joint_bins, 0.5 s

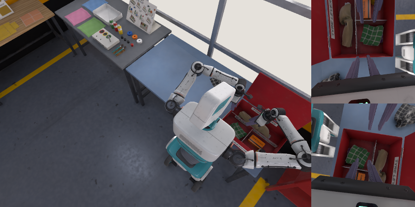R joints 118 55 -119 111 -61 67 -42, 411 -185 185, -6 32 -94, 100 -2 -7, 33. L joints 107 11 -103 87 113 -74 -15, 441 -35 189, -5 -15 -99, -100 -7 6, 29. Torso joints 395. Base. Camera -379 -138 1489, 30 39 -87, 69 -72 -8

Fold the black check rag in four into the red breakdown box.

105 166 140 148 156 84 92 71 141 192 110 167 111 143 158 139 128 128 128 128
